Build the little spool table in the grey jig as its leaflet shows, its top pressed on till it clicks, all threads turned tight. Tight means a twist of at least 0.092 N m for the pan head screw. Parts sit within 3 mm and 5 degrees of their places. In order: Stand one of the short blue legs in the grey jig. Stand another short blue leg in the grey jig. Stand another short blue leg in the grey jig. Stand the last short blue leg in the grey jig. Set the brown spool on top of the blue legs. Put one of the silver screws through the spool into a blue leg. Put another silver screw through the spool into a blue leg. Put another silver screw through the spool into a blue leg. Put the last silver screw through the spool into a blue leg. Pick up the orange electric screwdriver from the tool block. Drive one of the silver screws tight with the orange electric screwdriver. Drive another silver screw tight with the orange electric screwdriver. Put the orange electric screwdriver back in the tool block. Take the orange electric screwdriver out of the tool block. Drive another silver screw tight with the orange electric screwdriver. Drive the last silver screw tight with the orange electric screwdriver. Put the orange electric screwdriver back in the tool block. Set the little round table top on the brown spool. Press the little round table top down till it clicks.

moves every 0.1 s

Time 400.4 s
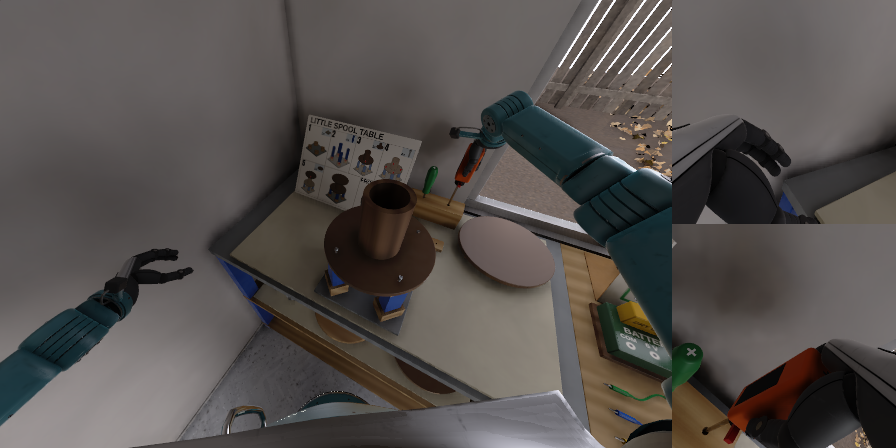C548 R601596393508600496549499587030t528524624i523574626m504563624e599551301 L404616323552557564578500437057t515489624i521417625m504417625e380579208 E494548

R500504500500500501500
R500504499
R500503500
R500501500
hold
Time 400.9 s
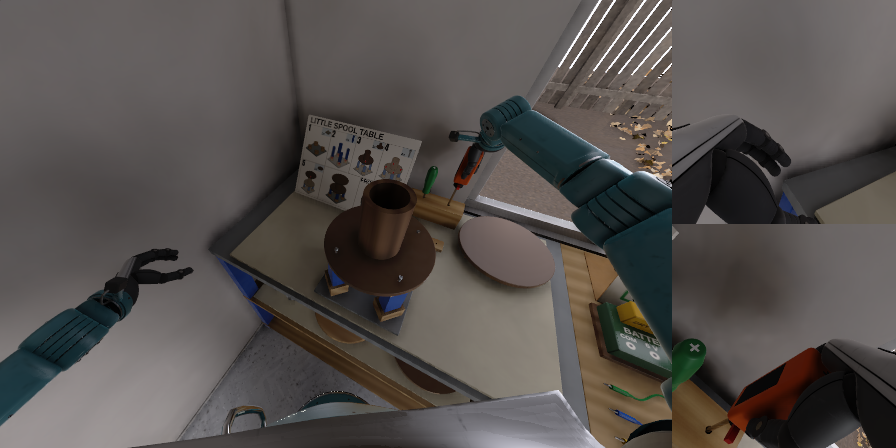C548 R601598393507600496549500587030t528524624i523574626m504563624e598552301 L404616323551557564578500437057t515489624i521417625m504417625e380579208 E494548

hold
Rt496540482i497462485
hold
R500503500
R500511500
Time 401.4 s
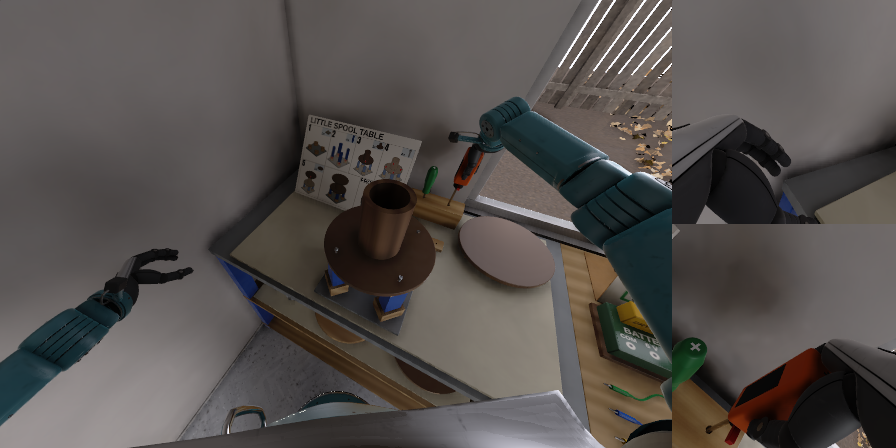C548 R601600393507600496549500587030t526524624i523574626m504564624e599552301 L404616323552557564578500437057t515489624i521417625m504417625e380579208 E494548

R500518499
R500522499
R500522500
R500520500
R499514500t499522494i497480495m501499500
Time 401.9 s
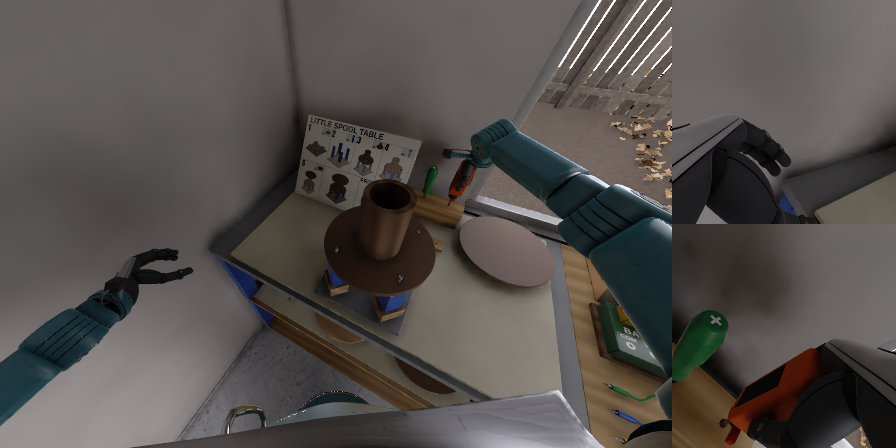C548 R601611393507600496549500587030t526524624i523574626m504564624e597557301 L404616323551557564578500437057t515489624i521417625m504417625e380579208 E494548

R499507500t501500500i500499500m500499500
Rt500499500i500501500m500501500
Rt499499500i500502500m500502500
Rt499499499i500502500m500504500
Rt500498500i500502500m500504500
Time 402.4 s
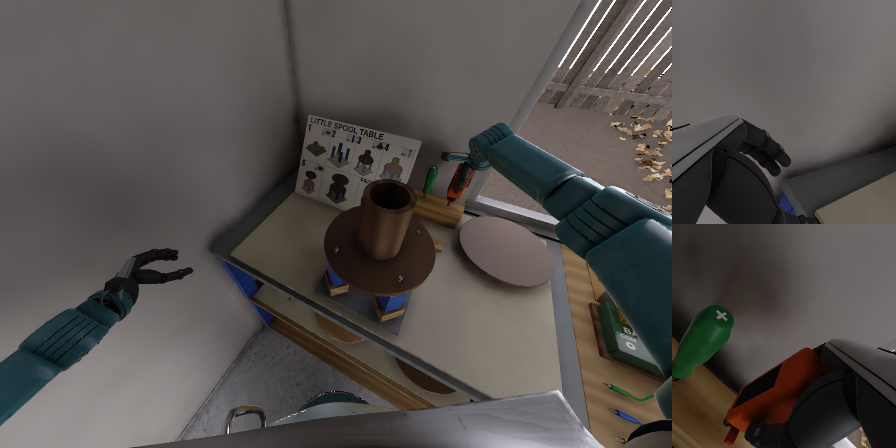C548 R601612393507600496549500587036t526521624i524578626m503566624e596558301 L404616323552557564578500437057t515489624i521417625m504417625e380579208 E494548

Rt496491500i499507500m500512501
Rt493488500i498511499m501519501
Rt491489500m501516501
Rt493494500i498504499m501509500
Rt496498500i499499500m500502500
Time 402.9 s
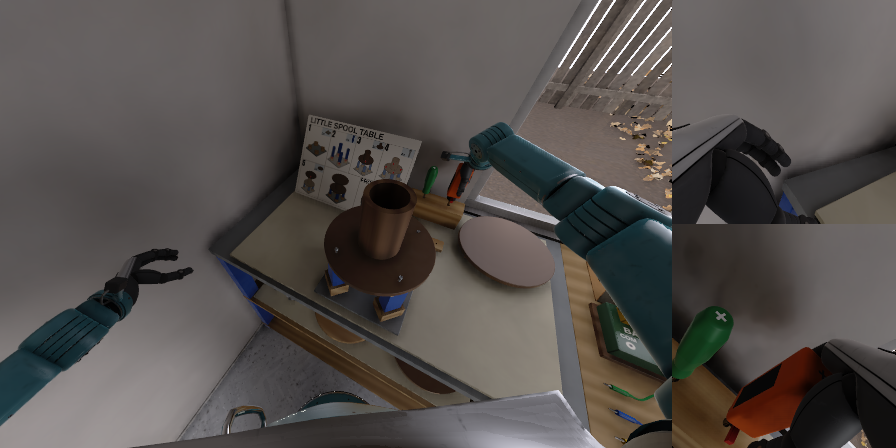C548 R601612393507600496549500587062t518509624i522588625m504584625e596558301 L404616323552557564578500437057t515489624i521417625m504417625e380579208 E494548

Rt498500500i499497500
R500498499i500497500
R500495499t499501500
R500492500
R500492500
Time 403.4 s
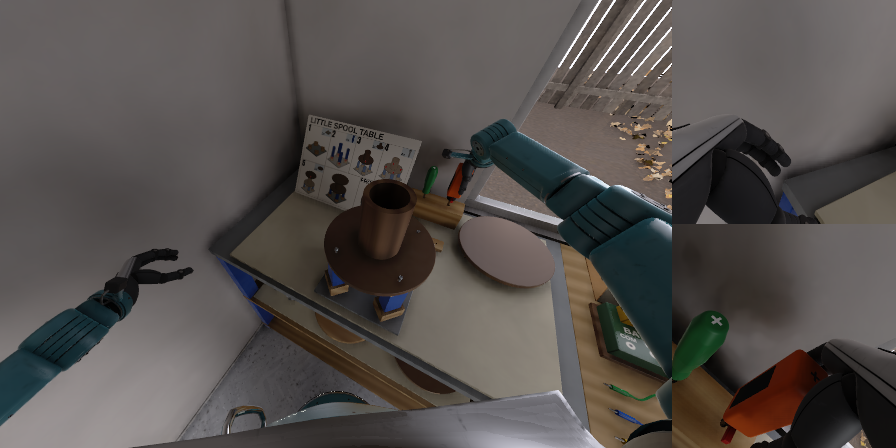C548 R601609393507600496549500587060t516509624i521585625m504584625e597557301 L404616323552557564578500437057t515489624i521417625m504417625e380579208 E494548

R500494500
hold
hold
R500500500
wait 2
R497501503501497502500
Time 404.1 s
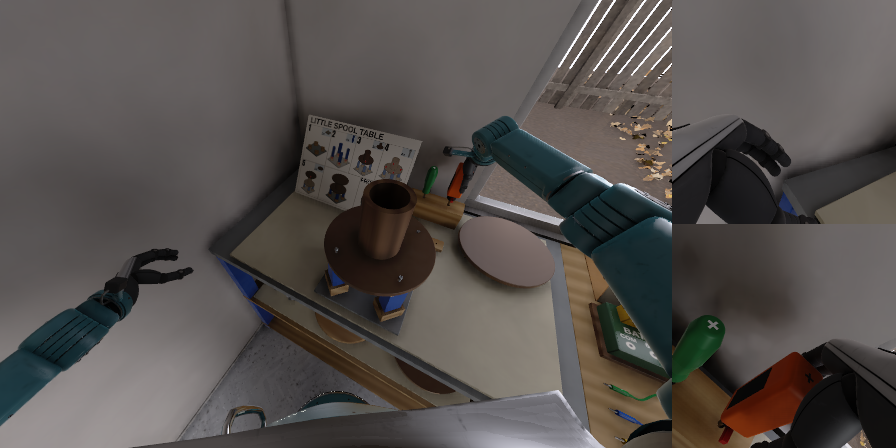C548 R601608393507600496549500587060t515509624i521585625m504584625e597556301 L404616323552557564578500437057t515489624i521417625m504417625e380579208 E494548

R495503506502494503500
R494505507502493504500
R493506506502493505500
R495508504502495504500
R499509502
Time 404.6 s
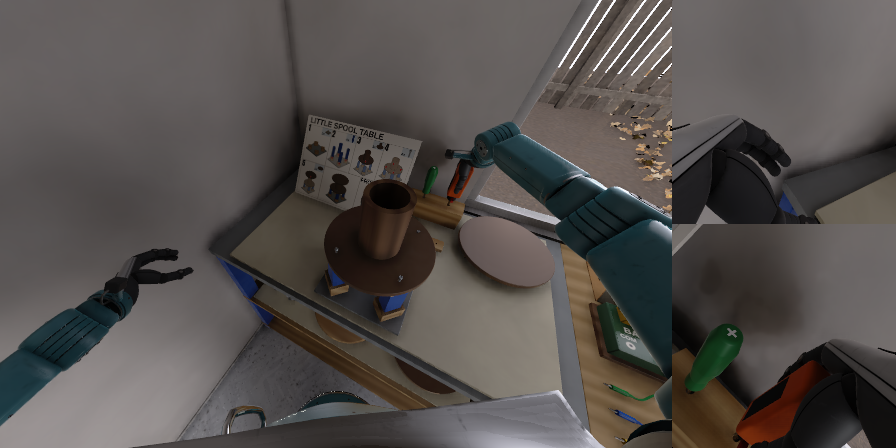C548 R598612396500600500539500592060t515509624i521585625m504584625e596558301 L404616323552557564578500437057t515489624i521417625m504417625e380579208 E494548

R500507501
hold
hold
Rt500503500i500497500m500497500
Rt500505500i500495500m500495500
Rt500505500i500495500
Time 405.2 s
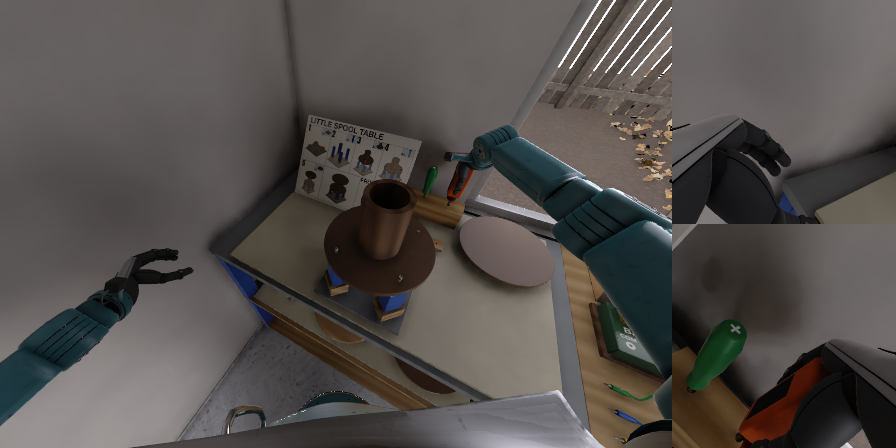C548 R598613396500600500539500592054t516512624i521581625m504581625e596558301 L404616323552557564578500437057t515489624i521417625m504417625e380579208 E494548

Rt500505500i500495500m500495500
Rt500504500i500495500m500495500
Rt499504500i500495500m500495500
Rt499504500i500495500m500495500
Rt500504500i500496500m500495500
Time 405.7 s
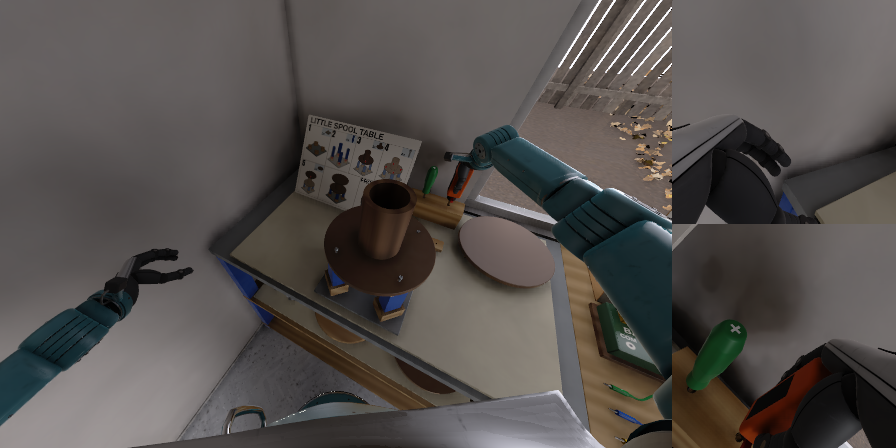C548 R598613396500600500539500592041t515518624i521574625m504574625e596558301 L404616323552557564578500437057t515489624i521417625m504417625e380579208 E494548

Rt500504500i500496500m500495500
Rt500499500i500496500m500501500
Rt501508499i500495499m500498499
Rt502525494i499485497m500492498
Rt504540486i499476492m500486496
Rt504542483i499473490m501485495
R500499500t505543482i499471489m501483494
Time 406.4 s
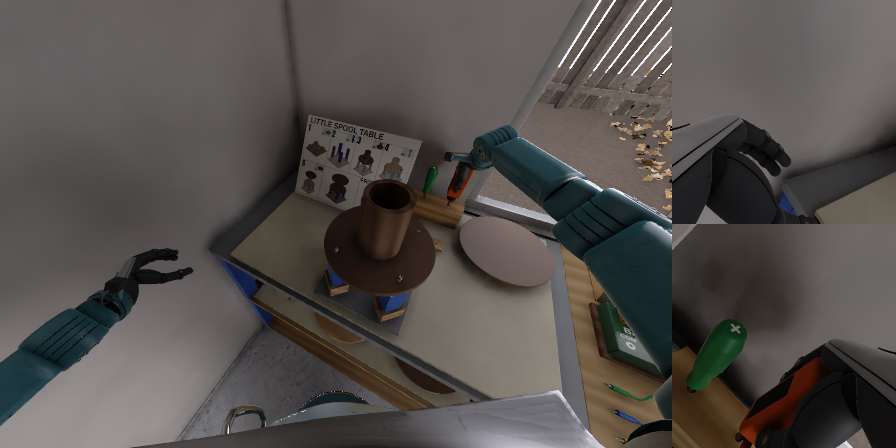C548 R598613396500600500539500592036t515521624i521572625m504572625e596558301 L404616323552557564578500437057t515489624i521417625m504417625e380579208 E494548

R500493500
R500486500
R500479500
R500475500
R499470500e506485501
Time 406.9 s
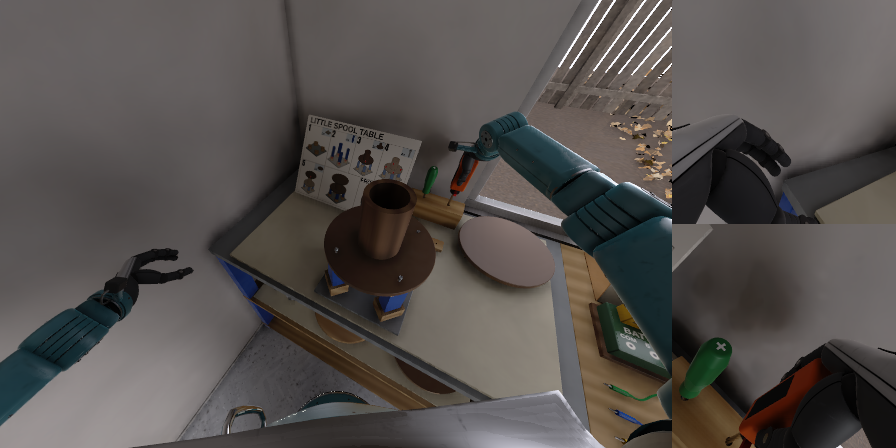C548 R598604396500600500539500592035t515522624i521572625m504572625e597556300 L404616323552557564578500437057t515489624i521417625m504417625e380579208 E494548

R499467500
R500468500
R498470500
R489466500500499501500
R477461499501497502500
